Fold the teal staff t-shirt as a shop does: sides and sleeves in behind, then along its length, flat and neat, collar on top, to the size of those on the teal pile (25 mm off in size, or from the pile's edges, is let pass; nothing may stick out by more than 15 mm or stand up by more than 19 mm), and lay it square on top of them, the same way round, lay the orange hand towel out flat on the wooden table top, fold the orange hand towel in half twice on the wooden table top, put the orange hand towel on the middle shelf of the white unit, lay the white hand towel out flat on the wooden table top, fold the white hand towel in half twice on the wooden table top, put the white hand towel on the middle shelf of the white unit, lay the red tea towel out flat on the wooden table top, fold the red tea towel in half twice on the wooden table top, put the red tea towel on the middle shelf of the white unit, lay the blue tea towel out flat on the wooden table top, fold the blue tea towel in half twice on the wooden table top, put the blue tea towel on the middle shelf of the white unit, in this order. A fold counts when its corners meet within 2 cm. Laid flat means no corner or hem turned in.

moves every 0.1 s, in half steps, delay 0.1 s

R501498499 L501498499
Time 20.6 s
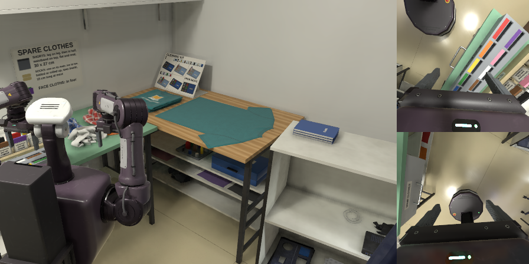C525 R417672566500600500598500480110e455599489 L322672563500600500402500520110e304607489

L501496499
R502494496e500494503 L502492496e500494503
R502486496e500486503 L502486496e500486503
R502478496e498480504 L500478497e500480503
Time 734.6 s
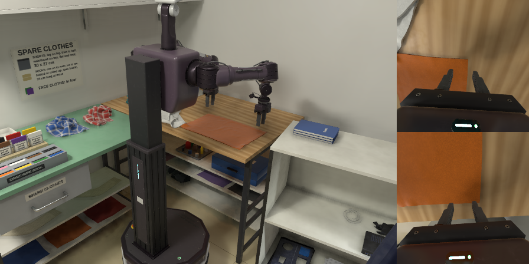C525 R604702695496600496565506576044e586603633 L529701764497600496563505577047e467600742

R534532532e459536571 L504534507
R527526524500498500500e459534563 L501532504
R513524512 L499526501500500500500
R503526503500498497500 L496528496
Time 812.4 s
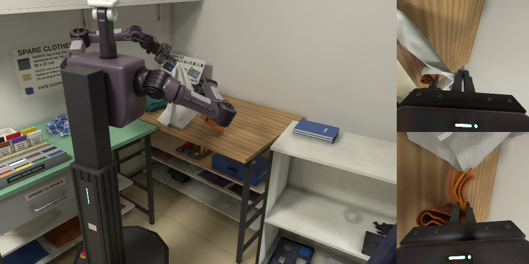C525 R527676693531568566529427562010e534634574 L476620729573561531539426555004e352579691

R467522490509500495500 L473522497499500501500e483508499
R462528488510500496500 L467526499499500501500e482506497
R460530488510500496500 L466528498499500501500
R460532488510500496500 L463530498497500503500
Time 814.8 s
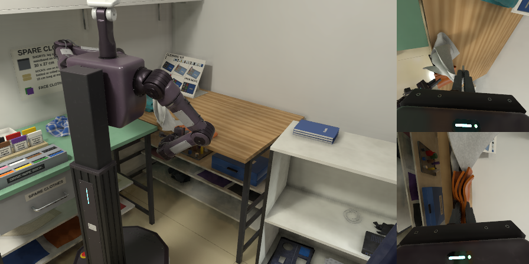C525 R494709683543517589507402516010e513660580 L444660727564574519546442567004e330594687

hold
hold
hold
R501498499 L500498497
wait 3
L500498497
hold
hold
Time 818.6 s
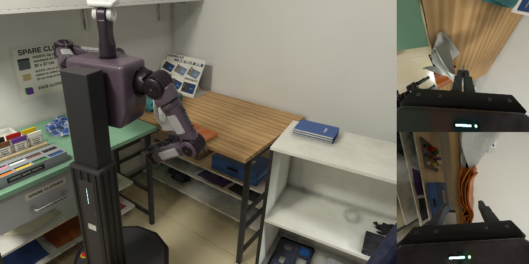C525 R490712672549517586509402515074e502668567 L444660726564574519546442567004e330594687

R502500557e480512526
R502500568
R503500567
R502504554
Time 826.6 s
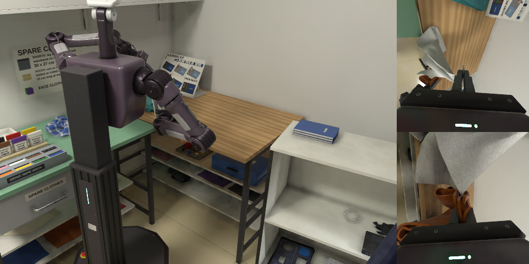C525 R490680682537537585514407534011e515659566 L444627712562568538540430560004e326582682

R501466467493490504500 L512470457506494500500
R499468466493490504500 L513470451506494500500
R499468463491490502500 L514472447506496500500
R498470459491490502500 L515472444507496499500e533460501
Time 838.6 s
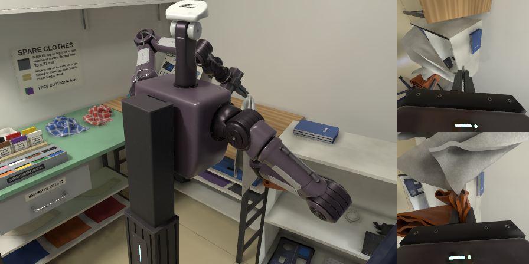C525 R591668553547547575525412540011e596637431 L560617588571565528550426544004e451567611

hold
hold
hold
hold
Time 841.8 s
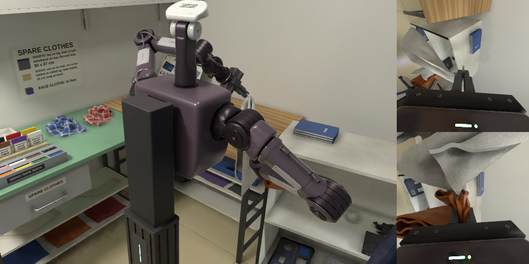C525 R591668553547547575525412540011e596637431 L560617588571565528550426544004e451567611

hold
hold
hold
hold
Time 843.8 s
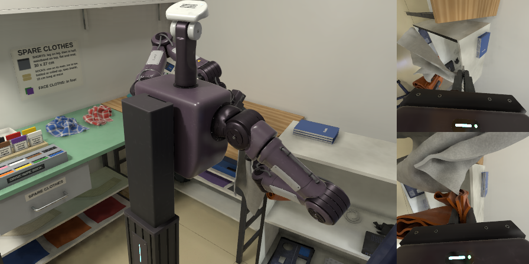C525 R595686552546544577522410538011e594638430 L563645582568565534548426547004e472571612

R509542498501498499500 L507566483501496501500
R507542499501498499500 L505566482501496501500
R507540499503498500500 L504568483501494501500
R509540498503498500500 L504568483503494500500e565536485
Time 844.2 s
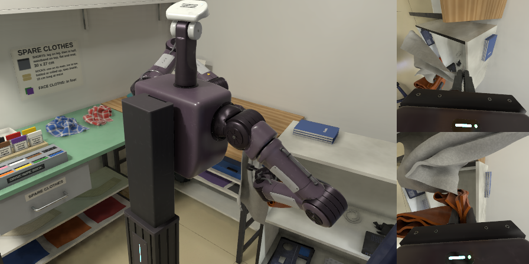C525 R598695552545542579521409537011e593640430 L565660578566566537547426548004e486578610

R509540498501498499500 L504564483501496499500e559536482
R506534498501498499500 L504552486500496500500e543530486
R501522499 L499538490e529524490
R499510499 L498518494500498500500
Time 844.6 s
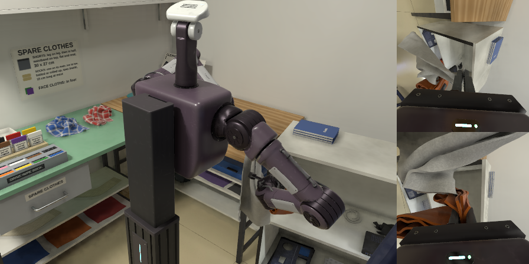C525 R599702552544541580520409536011e592643431 L566671575564566539546426549004e497584607

hold
R497498500
hold
R499498501501500499500
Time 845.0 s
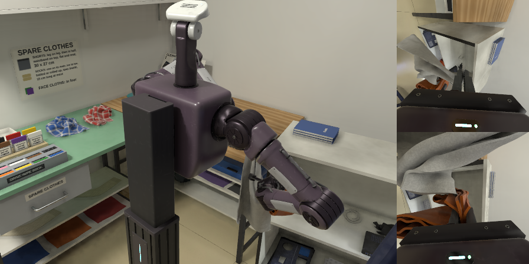C525 R599702552544541580520409536011e592643431 L566671575564566539545426549004e497585607

hold
L496498501
hold
hold
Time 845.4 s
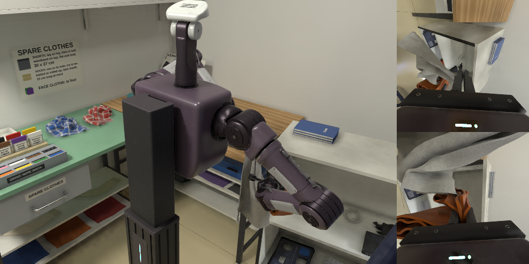C525 R599702552544541580519409536011e592643431 L566671576564566539545426549004e497585607

hold
hold
hold
hold
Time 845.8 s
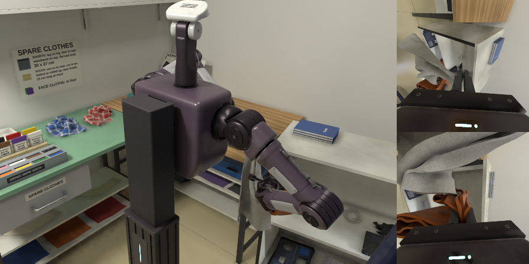C525 R599702552544541580519409536011e592643431 L566671576564566539545426549004e497585607

hold
hold
hold
hold
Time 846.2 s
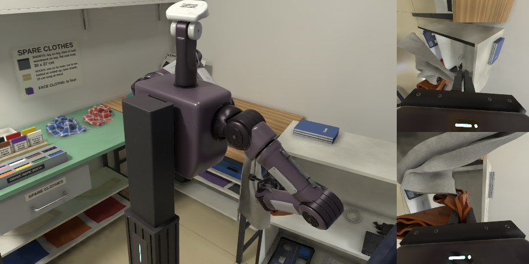C525 R599702552544541580519409536011e592643431 L566671576564566539545426549004e497585607

hold
hold
hold
hold
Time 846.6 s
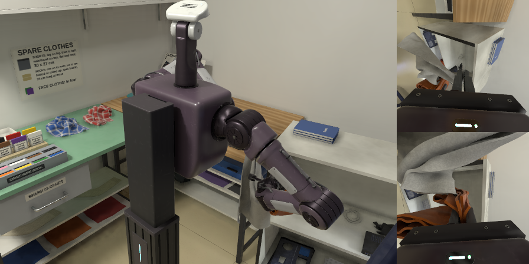C525 R599702552544541580519409536011e592643431 L566671576564566539545426549004e497585607

hold
hold
hold
hold
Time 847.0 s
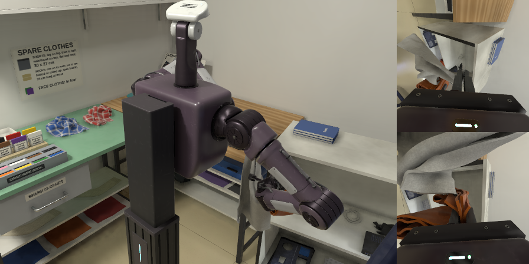C525 R599702552544541580519409536011e592643431 L566671576564566539545426549004e497585607

hold
hold
hold
hold
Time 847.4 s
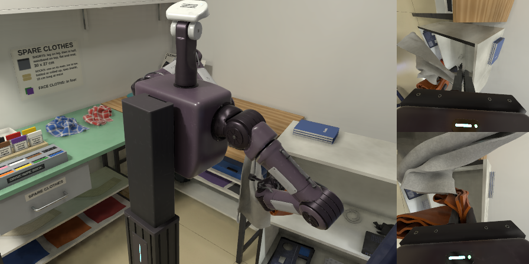C525 R599702552544541580519409536011e592643431 L566671576564566539545426549004e497585607

hold
hold
hold
hold
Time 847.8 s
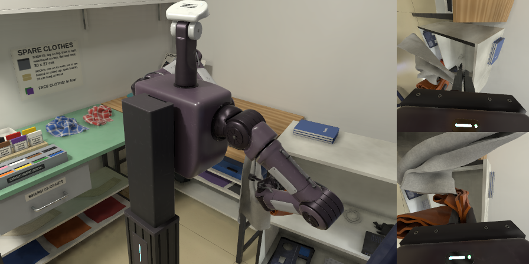C525 R599702552544541580519409536011e592643431 L566671576564566539545426549004e497585607

hold
hold
hold
hold
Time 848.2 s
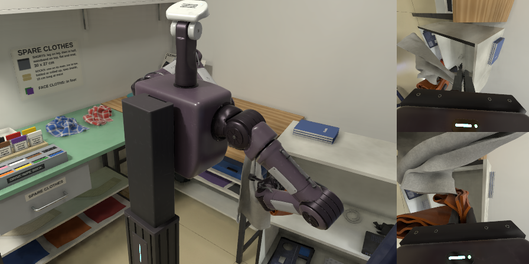C525 R599702552544541580519409536011e592643431 L566671576564566539545426549004e497585607

hold
hold
hold
hold
hold
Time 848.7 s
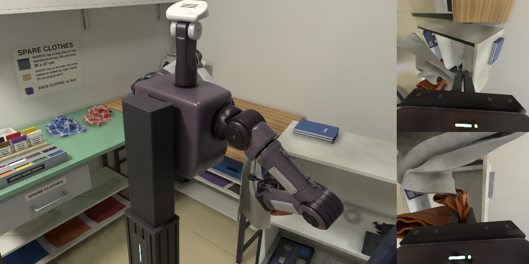C525 R599702552544541580519409536011e592643431 L566671576564566539545426549004e497585607

hold
hold
hold
R497500500 L497502500
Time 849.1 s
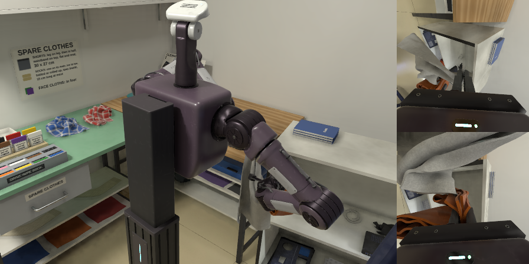C525 R599702552544541580519409536011e592643431 L566671576564566539545426549004e497585607

R497508500e504508502 L497510500e497512503
R497518500e504518502 L496518498e497522503
R499526499e501530499 L496528498e497530500
R497534500e501538499 L497534500e497536500
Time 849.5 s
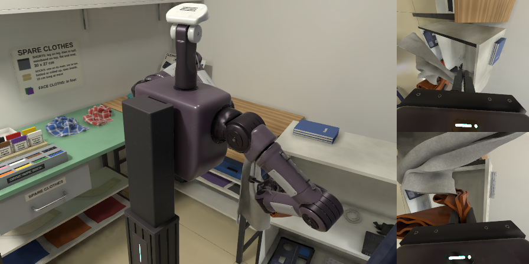C525 R599707552544541580519409536011e592647431 L566675576564566539545426549004e497589607

R497542500e500544500 L497542500e499544501
R497550500e497546503 L497550500e500548503
R497546500e497542503 L497546500e501544501
R497538500e499538501 L496538498e499538501
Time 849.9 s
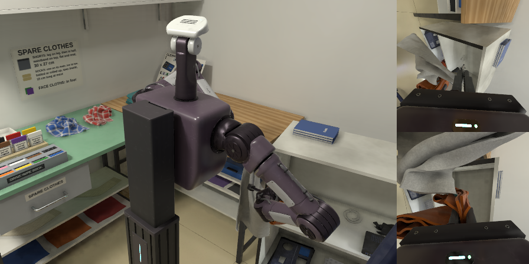C525 R599717552544541580519409536011e592656432 L566686576564566539545426549004e497599607

R497534500e501536501 L496532498e499536501
R497532500e503536500 L497532500e499536501
R497534500e500538500 L497536500e499538501
R497536500e500538500 L497536500e499538501
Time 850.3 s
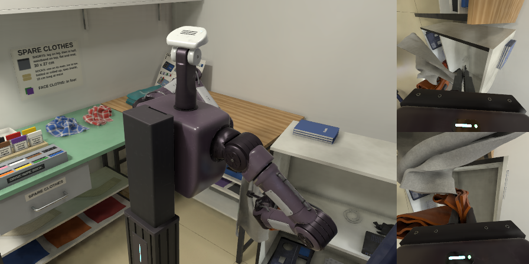C525 R599725552544541580519409536011e592665432 L566694576564566539545426549004e497607607

R497536500e500538500 L497536500e499538501
R497534500e500538500 L499534499e499536501
R497534500e500538500 L499534499e500536500
R497534500e503538500 L497534500e499536501
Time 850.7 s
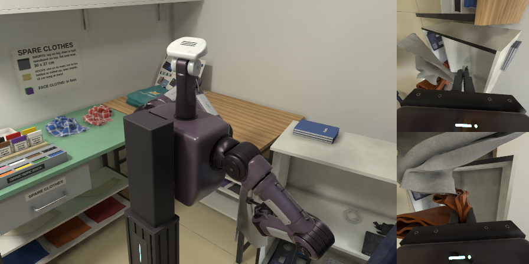C525 R599733552544541580519409536011e591673432 L566702576564566539545426549004e497615607

R497538500e501540501 L496538498e499540501
R499538499e500540500 L496538498e499540501
R499536499e501538499 L497536500e499538501
R497536500e500538500 L497536500e499540501
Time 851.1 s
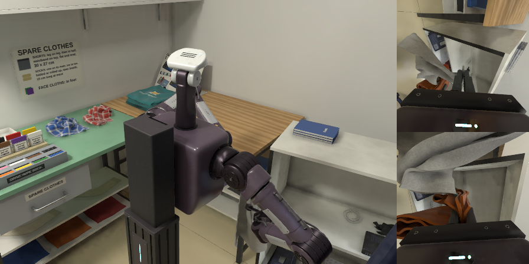C525 R599742552544541580519409536011e592682432 L566711576564566539545426549004e497624607

R497534500e500538500 L499536499e499538501
R497536500e500538500 L499536499e500538500
R499536501e501538501 L497536500e499538501
R499534501e501538501 L497534500e499538501
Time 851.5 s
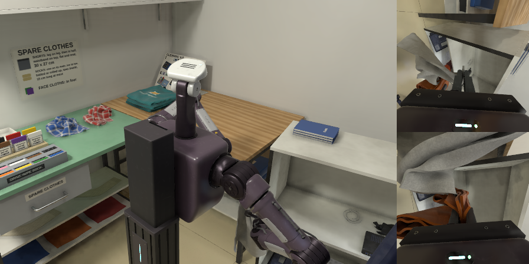C525 R599752552544541580519409536011e592690432 L566720576564566539545426549004e497632607

R497536500e500538500 L497536500e499538501
R499534499e500538500 L497536500e499536501
R499534499e501538499 L497534500e499536501
R497536500e501538499 L497534497e499538501
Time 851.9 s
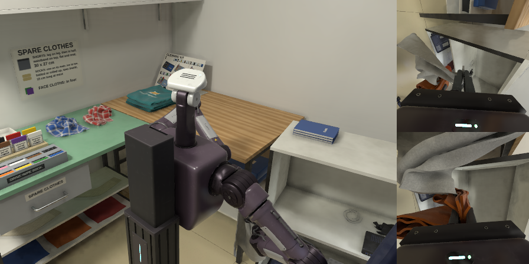C525 R599760552544541580519409536011e592698432 L566728576564566539545426549004e497640607

R497532500e503536500 L499532499e499536501
R499524501e504532499 L497526500e497530500
R499514501e503522497 L497514500e497520500
L497504500
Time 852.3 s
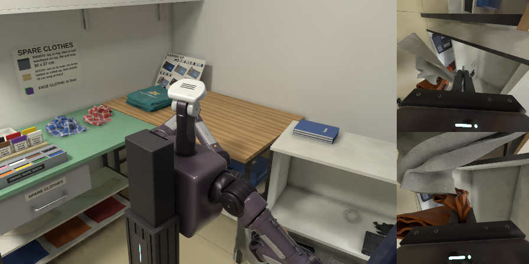C525 R599765552544541580519409536011e592705432 L566733576564566539545426549004e497647607

R499500499 L497500500
hold
hold
L499500499
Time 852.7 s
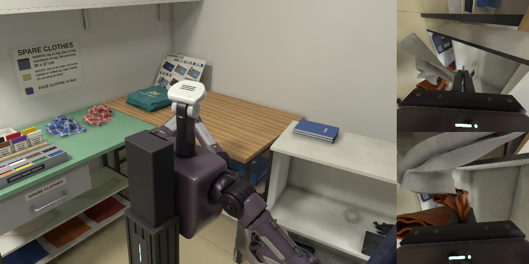C525 R599765552544541580519409536011e592705431 L566733576564566539545426549004e497647607

hold
B501500500
B507499500
B517497500
B529495501
